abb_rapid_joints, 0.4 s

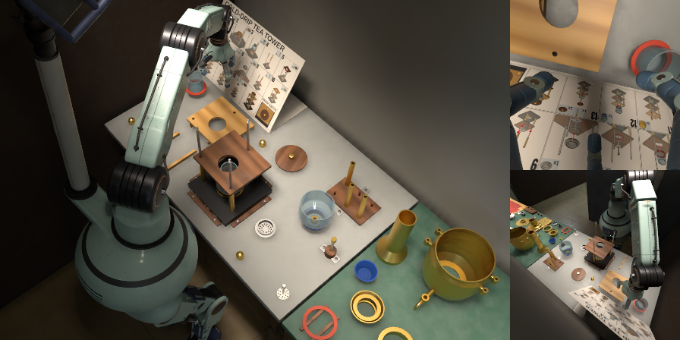R joints -30 55 62 -4 57 -37, 546 324 872, -1 0 -100, 36 93 -1, 99, tips 0 -57 146, 50 28 146, -50 28 146. Torso joints 290. Base. Camera -330 -695 2256, 40 39 -83, 70 -71 1
MoveAbsJ [-29.8,55.3,62.2,-3.8,57.2,-37.5], vmax, fine, tool0;
g_MoveTo 98.5;
Set_thumb [0.0,-57.2,146.0];
Set_index [49.8,28.5,146.3];
Set_middle [-49.8,28.0,146.2];
Set_torso [289.9];
Set_base [0.0,0.0,0.0];

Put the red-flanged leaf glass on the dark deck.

MoveAbsJ [-30.2,59.2,56.6,-3.9,58.2,-38.6], vmax, fine, tool0;
g_MoveTo 98.0;
Set_index [50.1,28.9,146.2];
Set_middle [-50.4,28.3,146.1];
